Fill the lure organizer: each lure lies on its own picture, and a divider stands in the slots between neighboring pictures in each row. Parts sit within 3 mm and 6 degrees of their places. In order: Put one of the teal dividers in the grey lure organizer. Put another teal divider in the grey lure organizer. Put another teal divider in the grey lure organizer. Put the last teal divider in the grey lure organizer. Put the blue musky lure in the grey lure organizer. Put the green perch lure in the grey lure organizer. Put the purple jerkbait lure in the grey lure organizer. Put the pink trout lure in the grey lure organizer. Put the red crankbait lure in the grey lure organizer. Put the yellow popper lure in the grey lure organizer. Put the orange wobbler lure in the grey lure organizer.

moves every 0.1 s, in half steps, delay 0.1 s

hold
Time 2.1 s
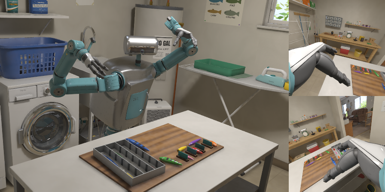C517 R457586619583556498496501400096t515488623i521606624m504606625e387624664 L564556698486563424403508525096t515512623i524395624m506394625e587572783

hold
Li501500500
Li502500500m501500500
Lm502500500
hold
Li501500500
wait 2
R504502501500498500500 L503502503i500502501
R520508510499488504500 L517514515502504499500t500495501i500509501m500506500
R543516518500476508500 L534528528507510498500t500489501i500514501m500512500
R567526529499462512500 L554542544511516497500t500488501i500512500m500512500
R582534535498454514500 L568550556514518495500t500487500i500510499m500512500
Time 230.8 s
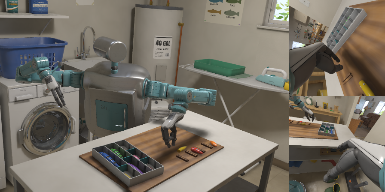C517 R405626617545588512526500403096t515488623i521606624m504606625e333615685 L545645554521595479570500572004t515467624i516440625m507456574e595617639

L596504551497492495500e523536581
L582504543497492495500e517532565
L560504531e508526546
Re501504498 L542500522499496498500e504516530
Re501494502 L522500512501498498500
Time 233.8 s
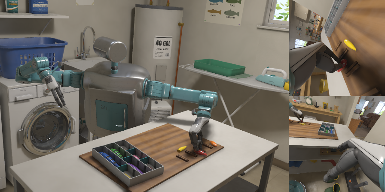C517 R405626617545588512526500403096t515488623i521606624m504606625e333615684 L574654562525594477568499573000t515462624i516444625m506457570e599623655

L509496490t500498500i500502500
L505492495
L505484497503500503500t499504501i499496501m500500506
L508476492509498511500t500504501m500500506
L509480490513498514500
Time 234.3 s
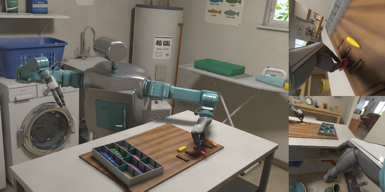C517 R405626617545588512526500403096t515488623i521606624m504606625e333615684 L576651560523595479568499573000t515462624i516445625m506457571e599622652

L506490493508500508500
hold
hold
L511500491513500514500
L522498481528500528500
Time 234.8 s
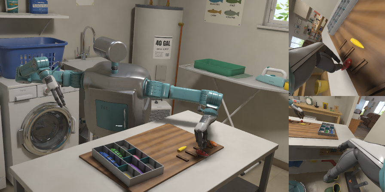C517 R405626617545588512526500403096t515488623i521606624m504606625e333615684 L577649559517597485568500573000t515464624i516442625m506456574e598620648

L528500474536500537500
L528500472537500539500
L525500476532500536500
L520500481524500527500
L511500491513498514500
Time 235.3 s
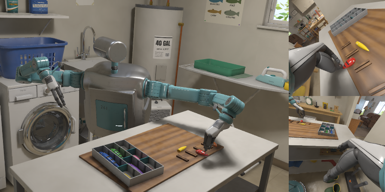C517 R405626617545588512526500403096t515488623i521606624m504606625e333615684 L582649554485598514569500573000t515464624i516442625m506456574e590614628

L505500497505498504500
hold
hold
hold
L496516505500494500500t500506500i499494500
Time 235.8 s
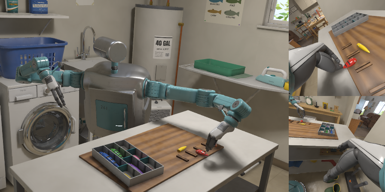C517 R405626617545588512526500403096t515488623i521606624m504606625e333615684 L583649553481597518568499573000t515464624i516442625m506456574e588614626

L495530511500488500500t500510500i499490500
L497536512500488500500
L496534507500492500500
L498526501
L500518500
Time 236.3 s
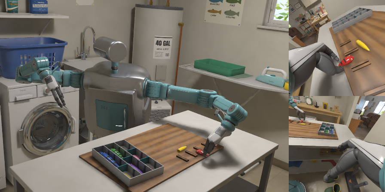C517 R405626617545588512526500403096t515488623i521606624m504606625e333615684 L582657555480597517563499578014t515473624i515433625m506456574e592617632

L502510501
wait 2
L500500500
Lt500501500
Lt500495500i500504500
hold
Li500505500
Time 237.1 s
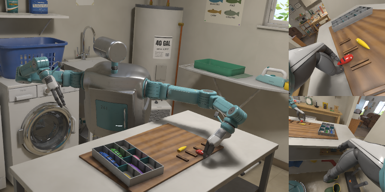C517 R405626617545588512526500403096t515488623i521606624m504606625e333615684 L582658555480597517563499578012t515472624i515434625m506456574e592617632

L500500500500498500500t500496500i501505500
Lt500496500i501505500
Li501505500
Lt500496500i500505500
Lt500498500i500501500
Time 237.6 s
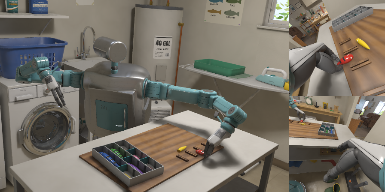C517 R405626617545588512526500403096t515488623i521606624m504606625e333615684 L582658555480597517562499578003t515466624i516441626m506456574e592617633

Lt500497499i500503499m500500499
Lt500496498i501504498m500500497
Lt500494498i501506498
Lm500500497
Lm500500497
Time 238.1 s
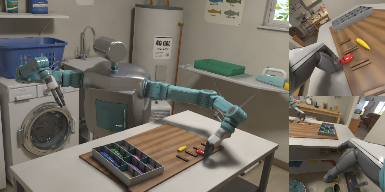C517 R405626617545588512526500403096t515488623i521606624m504606625e333615684 L582658555480597517562499578001t515465624i516442625m506456572e592617633

Lm500500497
L500492500m500500497
L500476500
L500466500
L500464500
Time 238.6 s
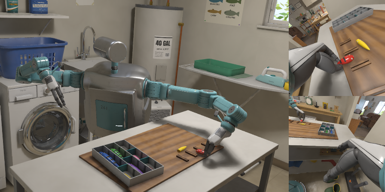C517 R405626617545588512526500403096t515488623i521606624m504606625e333615684 L582655555480597517562499578001t515465624i516442625m506456568e592616632

L500474500
Lt500496499i500504499
L500496500
hold
hold
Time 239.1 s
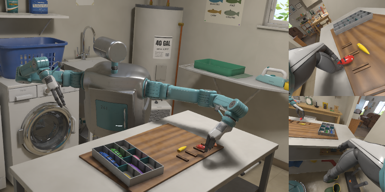C517 R405626617545588512526500403096t515488623i521606624m504606625e333615684 L582651555480597517562499578001t515465624i516442625m506456568e592616632

L496478499
L489454495498500499500
L462450479493504494500
L435462464492508490500t500502501i500498501m500500507
L448480471494506492500t500499501i500501501
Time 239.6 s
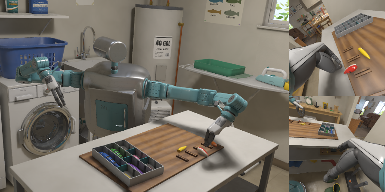C517 R405626617545588512526500403096t515488623i521606624m504606625e333615684 L577642552483598514563500577000t515462623i516446624m506456568e590613628

hold
Lt500497500i500504500
Lt500496500i500504500
Lt500496500
L503502503496500499500t500504500i499494500
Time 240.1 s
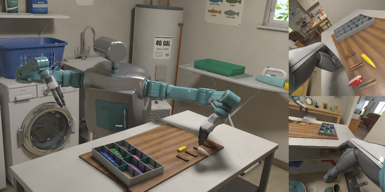C517 R405626617545588512526500403096t515488623i521606624m504606625e333615684 L572641550486598512565500576000t515460624i516447626m506456574e589613628

L515508514486498498500t500510500i498487501
L526516526477496500500t500511500i498485501
L531520531473496499500i499492499
L531520531471496498500
L530520533469498498500
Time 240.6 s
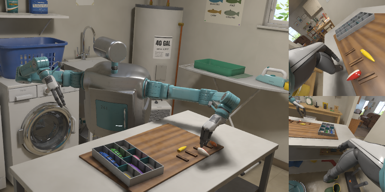C517 R405626617545588512526500403096t515488623i521606624m504606625e333615684 L578645555487599493563514577010t515471625i515436625m506456575e596618643

L530520533469498498500
L528518528473498499500
L521514520479500501500
L511508511
hold
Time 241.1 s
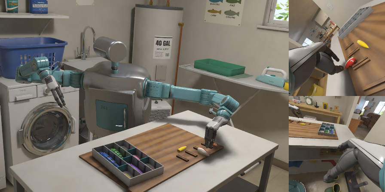C517 R405626617545588512526500403096t515488623i521606624m504606625e333615684 L584649561488595472562529573010t515471625i515436625m506456575e599623658

hold
L496508491521502493500
L493518481541506488500
L490526476545508487500
L493526481536508489500
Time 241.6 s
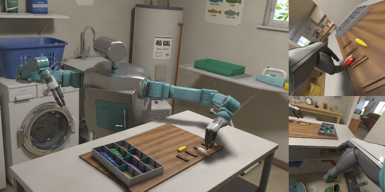C517 R405626617545588512526500403096t515488623i521606624m504606625e333615684 L584651559492599490565512575010t515471625i515436625m506456575e597619646

L496524491521504493500
L499522498
L500520500
L500516500
L500508500500500500500
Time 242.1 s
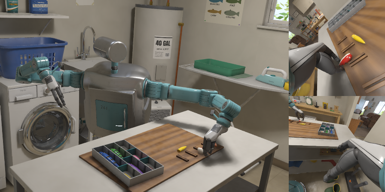C517 R405626617545588512526500403096t515488623i521606624m504606625e333615684 L583657558496600504568500574010t515471625i515436625m506456575e596618641

hold
hold
hold
L501502498t500494500i500503501
L502502499
Lt500494500i501505500
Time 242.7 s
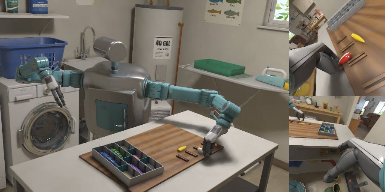C517 R405626617545588512526500403096t515488623i521606624m504606625e333615684 L583658557496600503568500574008t515469625i515436626m506456575e596618641

Lt500494500i501507500
Lt500494500i501507500
Lt500494500i501506500
Lt500495498i501504498m500500499
Lt500492497i501508497m500500497
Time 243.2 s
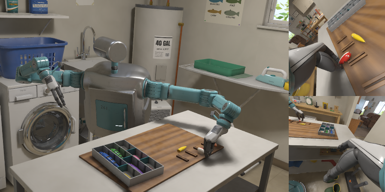C517 R405626617545588512526500403096t515488623i521606624m504606625e333615684 L583658557496600504568500574001t515465626i516442627m506456575e596618641

hold
Lt500490497i501509497m500500497
Lm500500497
L499502498501502498500
L499502498504502493500i501508498m500500497
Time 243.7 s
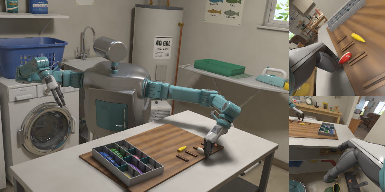C517 R405626617545588512526500403096t515488623i521606624m504606625e333615684 L583658557496600504568500574000t515464625i516443626m506456570e596618641

L497502495506502487500
L497500495506502485500t500492498i501507498m500500497
L497500495509504484500t501494498i501506498
L495498495510504478500m500500499
L494498492514504473500
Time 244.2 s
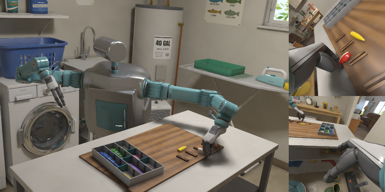C517 R405626617545588512526500403096t515488623i521606624m504606625e333615684 L583658557509599510569486571000t515464625i516442626m507456567e594617636

L494498492515504469500m500500501
L494500492515504469500
L494500492515502469500
L496500493515502467500
L496500493515502467500e477484463
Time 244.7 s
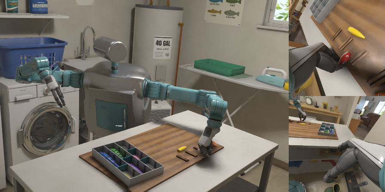C517 R405626617545588512526500403096t515488623i521606624m504606625e333615684 L583657555539589523562456565000t515464625i516442626m507456568e589615626

L494500492515500469500
L494500492515498469500
L496502493517498469500
L495502495520500472500
L497504495521498475500
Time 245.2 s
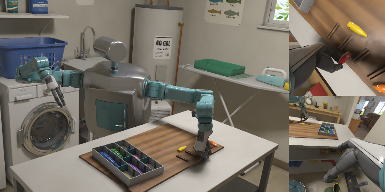C517 R405626617545588512526500403096t515488623i521606624m504606625e333615684 L582657554561570536546431556000t515464625i516442626m507456568e581612616

L497506497523498477500
L497506497525498478500
L497504497525498478500
L497504497522498479500
L498504499514498487500
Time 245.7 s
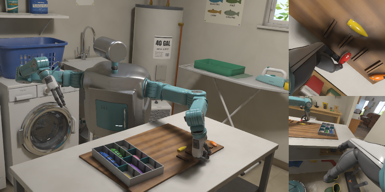C517 R405626617545588512526500403096t515488623i521606624m504606625e333615684 L582657553573547550529413540000t515464625i516442626m507456568e569612605

L500502500
hold
hold
hold
Lt500497499i500503499
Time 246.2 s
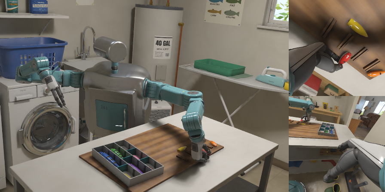C517 R405626617545588512526500403096t515488623i521606624m504606625e333615684 L582657553573545551527412538000t515464625i516442626m507456568e568612605

Lt501500500i500500501
Lt500501500i500499500
Lt500502500i500499500
Lt500503500i500498499
Lt500503500i500497500
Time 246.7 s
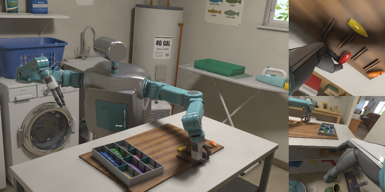C517 R405626617545588512526500403096t515488623i521606624m504606625e333615684 L582657553573545551527412539003t515467625i516441626m507456568e568612605

Lt500504500i499494500m500500502
Li499494500m500501504
Li499494499
Lm500501504
Lm500500502
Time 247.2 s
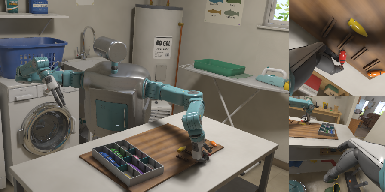C517 R405626617545588512526500403096t515488623i521606624m504606625e333615684 L582657553573545551527412539009t515470625i515436625m507457572e568612605

Lm500500502
L499500498
L500500492
L501496488
L502494486i500500501
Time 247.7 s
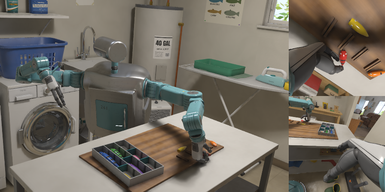C517 R405626617545588512526500403096t515488623i521606624m504606625e333615684 L582657552573545551527412539010t515470625i515434625m507457574e567612603

L498488485i500501501
L493480488i500502500
L490474491497500512500
L496474499490500530500
L503480505483498545500
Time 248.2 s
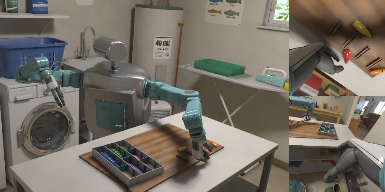C517 R404626617545588512526500403096t515488623i521606624m504606625e333615684 L581653549570550550532414540009t515470625i515436625m507457574e565610603

L508486508479494552500
L510488509479492554500e549496542
L510490509477492554500
L512490509477490554500
L512492509476486551500
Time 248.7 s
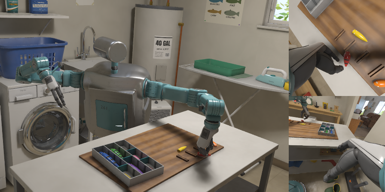C517 R405626617545588512526500403096t515488623i521606624m504606625e333615684 L582650551535585540563447556009t515470625i515436625m507457574e577610613

L512494509476484551500
L513494512476484551500
L511496511477484546500
L508498508482484536500
L505498505487490525500
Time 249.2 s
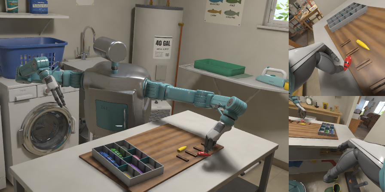C517 R405626617545588512526500403096t515488623i521606624m504606625e333615684 L583649553489597521568491573009t515470625i515436625m507457574e588615625

L503500503
L502500501499498502500
hold
hold
L503506505500478500500t500502500i500498500
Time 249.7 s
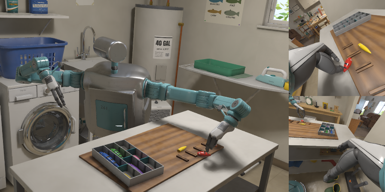C517 R405626617545588512526500403096t515488623i521606624m504606625e333615684 L583649553481597517566499576009t515470625i515436625m507457574e589616627

L506510508500454500500
L509512513500442500500
L507512512499442502500
L506514510499446502500
L504518509500454500500
